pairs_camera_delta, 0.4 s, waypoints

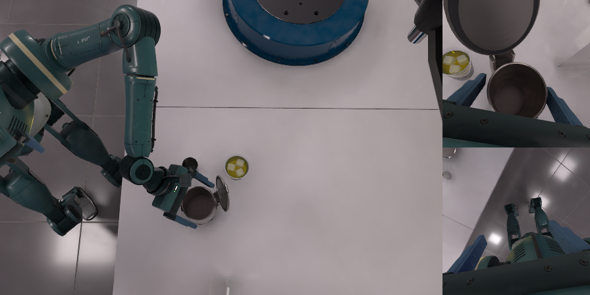R -419 40 736, 0 27 96, -71 67 -19, 110. L -53 145 935, 65 47 60, -39 88 -27, 102. Camera 1054, 0 -28 -96

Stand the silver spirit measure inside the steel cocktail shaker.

R: position x=+0 y=+0 z=+0 | L: position x=-27 y=-45 z=-33 rotation rx=+1.8 ry=-6.9 rz=-3.5 grip=-52
